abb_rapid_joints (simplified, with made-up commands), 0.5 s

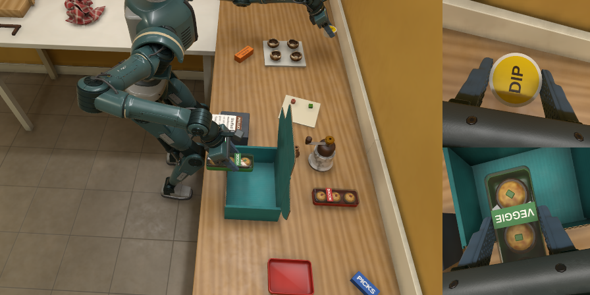R joints 56 122 -63 113 -71 52 -7, 327 -549 153, 49 1 -87, -1 -100 -1, 51. L joints 74 16 -50 55 -143 72 28, 741 178 135, 65 -1 -76, 0 -100 1, 55. Torso joints 389. Base. Camera 301 -1155 1054, -2 59 -81, 100 4 1
T_ROB_R: MoveAbsJ [56.0,122.2,-62.8,113.4,-70.9,51.6,-7.0], v10, fine, tool0;
T_ROB_R: g_MoveTo 51.0;
T_ROB_L: MoveAbsJ [73.9,16.2,-50.2,55.4,-142.5,71.7,28.3], v10, fine, tool0;
T_ROB_L: g_MoveTo 54.9;
Set_torso [389.1];
Set_base [0.0,0.0,0.0];

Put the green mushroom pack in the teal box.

T_ROB_R: MoveAbsJ [57.5,121.2,-65.1,104.6,-66.7,54.0,-16.8], v100, fine, tool0;
T_ROB_R: g_MoveTo 47.7;
T_ROB_L: MoveAbsJ [73.8,16.3,-50.2,55.5,-142.5,71.7,28.4], v10, fine, tool0;
T_ROB_L: g_MoveTo 51.4;
Set_base [-0.1,-0.1,0.0];
